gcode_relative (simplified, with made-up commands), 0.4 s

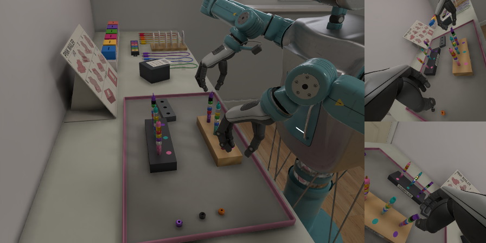R 437 -80 175, 0 0 -100, 100 -6 0, 25, tips 15 27 125, 24 67 126, 6 67 125. L 466 254 180, 0 0 -100, -72 69 0, 27, tips 15 -26 124, 23 -68 125, 6 -68 125. Base. Camera 686 693 547, -17 -83 -54, -98 18 3

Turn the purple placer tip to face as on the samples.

T1 G91 G1 X-0.8 Y4.0 Z-15.4 A0.0 B0.0 C-9.5 S25.0
T2 G91 G1 X0.0 Y0.0 Z0.0 A0.0 B0.0 C0.0 S27.2
